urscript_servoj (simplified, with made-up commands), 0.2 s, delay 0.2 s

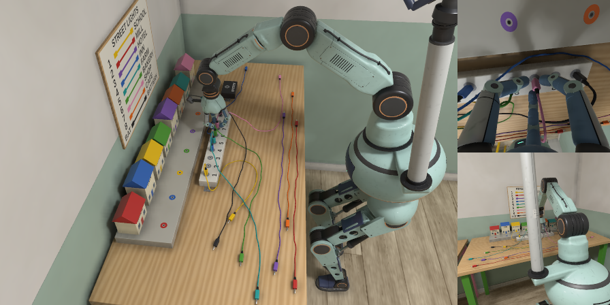R joints 6 42 77 -6 54 123, 556 -82 818, -5 -9 -99, -57 -82 11, 21, tips 0 -17 146, 17 9 146, -17 9 146. Torso joints 211. Base. Camera 329 1078 1790, 11 -71 -69, -99 -13 -2
servoj([0.0977, 0.7255, 1.3503, -0.1008, 0.9373, 2.1417])
rq_move(217)
set_thumb([0.000, -0.017, 0.146])
set_index([0.017, 0.009, 0.146])
set_middle([-0.017, 0.009, 0.146])
set_torso([0.211])
set_base([0.000, 0.000, 0.0000])

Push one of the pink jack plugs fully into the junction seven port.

servoj([0.1455, 0.6875, 1.4189, 0.0269, 0.8497, 2.0165])
rq_move(216)
set_thumb([0.000, -0.018, 0.146])
set_index([0.016, 0.010, 0.146])
